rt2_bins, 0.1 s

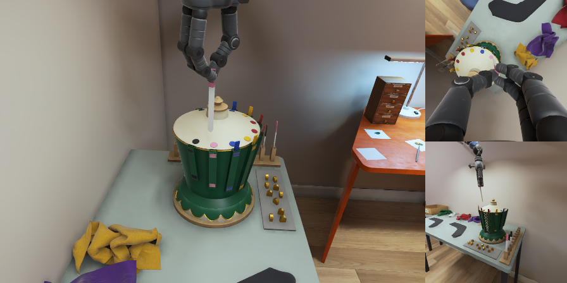R 703 174 456, 6 -6 -100, 27 96 -4, 0, tips 0 -6 176, 15 8 178, -15 6 177. Base. Camera 371 604 619, 51 -69 -52, -79 -61 3

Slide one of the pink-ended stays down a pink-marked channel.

0 128 128 122 128 127 129 255 128 128 128 128 128 128 128 128 128 128 128 128
